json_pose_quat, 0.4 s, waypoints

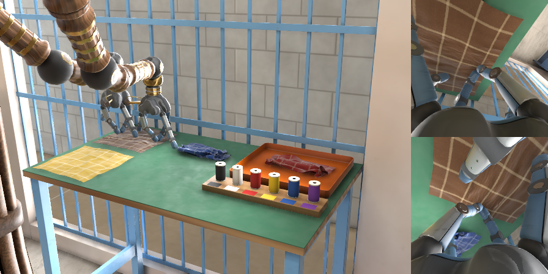R 750 24 0, 0 0 -100, 93 -38 0, 0, tips 0 -3 177, 133 0 168, 0 10 176, -130 0 170. L 756 223 2, 0 0 -100, -93 38 0, 0, tips 0 4 180, 145 0 158, 0 -14 179, -146 0 158. Base. Camera -658 -1056 618, 81 49 -33, 51 -86 -2
{"right": {"position": [0.750, 0.024, 0.000], "rotation": [0.001, -0.830, -0.558, 0.002], "gripper": 0.000, "thumb": [0.000, -0.003, 0.177], "index": [0.133, 0.000, 0.168], "middle": [0.000, 0.010, 0.176], "ring": [-0.130, 0.000, 0.170]}, "left": {"position": [0.756, 0.223, 0.002], "rotation": [0.000, 0.558, -0.830, 0.002], "gripper": 0.000, "thumb": [0.000, 0.004, 0.180], "index": [0.145, 0.000, 0.158], "middle": [0.000, -0.014, 0.179], "ring": [-0.146, 0.000, 0.158]}, "base": [0.000, 0.000, 0.000]}

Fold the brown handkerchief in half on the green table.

{"right": {"position": [0.751, 0.030, 0.006], "gripper": 0.040, "thumb": [0.000, -0.038, 0.179], "index": [0.143, 0.000, 0.161], "middle": [0.000, 0.036, 0.178], "ring": [-0.140, 0.000, 0.164]}, "left": {"position": [0.757, 0.217, 0.007], "gripper": 0.026, "thumb": [0.000, 0.024, 0.179], "index": [0.146, 0.000, 0.158], "middle": [0.000, -0.026, 0.179], "ring": [-0.146, 0.000, 0.157]}}
